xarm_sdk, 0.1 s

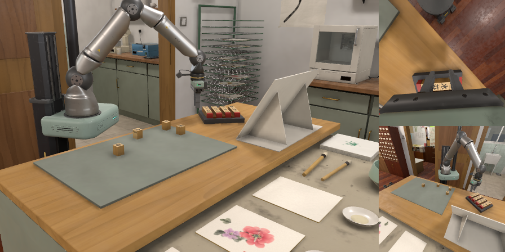R 528 217 72, 0 0 -100, -36 93 0, 35. Base. Camera 835 -1341 468, -21 93 -30, 98 22 1
arm.set_servo_cartesian([527.5, 217.1, 71.9, 179.9, 0.1, -159.2])
arm.set_gripper_position(270)
base.move(0.0, 0.0, 0.0)

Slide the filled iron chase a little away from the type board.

arm.set_servo_cartesian([527.7, 216.6, 69.0, 179.9, 0.0, -159.2])
